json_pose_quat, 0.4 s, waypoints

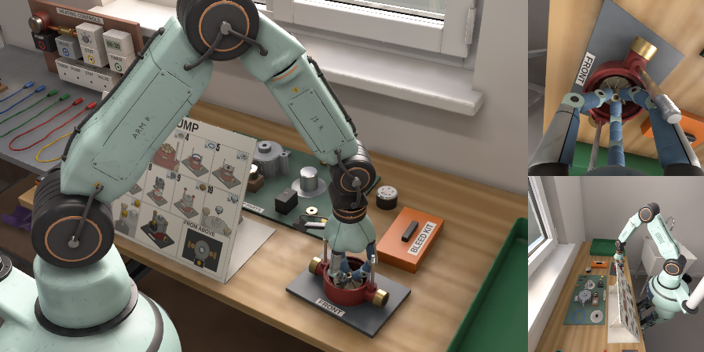R 326 -287 54, 0 0 -100, 100 -9 0, 11, tips 0 -14 146, 12 7 146, -11 6 146. Base. Camera -443 -704 936, 63 50 -59, 57 -82 -7
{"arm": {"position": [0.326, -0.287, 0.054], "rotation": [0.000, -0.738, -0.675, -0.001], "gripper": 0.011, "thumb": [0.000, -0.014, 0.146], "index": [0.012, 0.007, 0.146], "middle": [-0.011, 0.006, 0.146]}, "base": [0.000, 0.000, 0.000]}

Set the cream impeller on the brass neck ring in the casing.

{"arm": {"position": [0.326, -0.287, 0.072], "rotation": [-0.003, -0.738, -0.675, -0.006], "gripper": 0.021, "thumb": [0.000, -0.018, 0.146], "index": [0.015, 0.009, 0.146], "middle": [-0.015, 0.009, 0.146]}, "base": [0.000, 0.000, 0.001]}
